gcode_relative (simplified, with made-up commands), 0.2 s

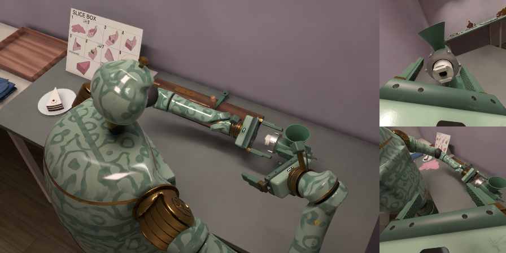R 344 -214 1245, -9 90 -43, 99 11 1, 110. L 543 -11 1010, 46 -89 0, -73 -38 -57, 90. Base. Camera -89 -749 2119, 28 63 -72, 86 -49 -9

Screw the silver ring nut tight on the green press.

T2 G91 G1 X-0.4 Y-0.3 Z0.2 A-4.8 B9.3 C-0.4 S90.1
